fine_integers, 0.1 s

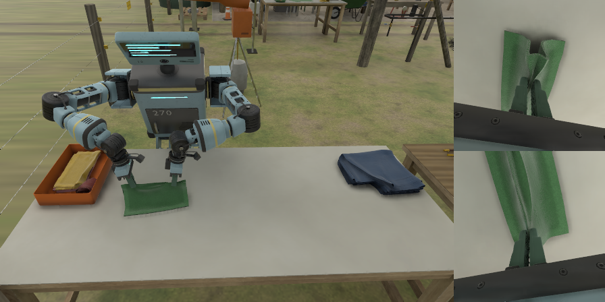R 498 -145 101, 0 18 -98, 100 7 1, 4. L 491 28 97, 2 -18 -98, 100 6 1, 8. Base. Camera 1429 187 931, -81 6 -58, 6 100 1
49846,-14524,10086,-20595,-22011,-1959,401,49055,2815,9737,20533,21788,-1792,814,0,0,0

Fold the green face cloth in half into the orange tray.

49749,-14524,13486,-20591,-21995,-1933,289,49056,2815,13137,20538,21794,-1795,834,-1,14,0
